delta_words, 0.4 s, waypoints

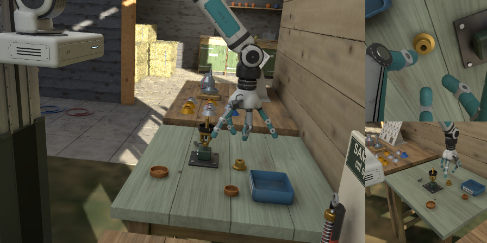R 214 359 1063, 0 100 0, -15 0 99, 44, tips 0 -30 147, 101 -33 138, 17 24 147, -18 24 146, -100 -32 140. Base. Camera 483, 2 30 95, 100 -6 0

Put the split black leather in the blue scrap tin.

R left 60 up 53 away 27 cw 1 open 22t500490500i511496492m507509500r493509501l488496491 B500500500
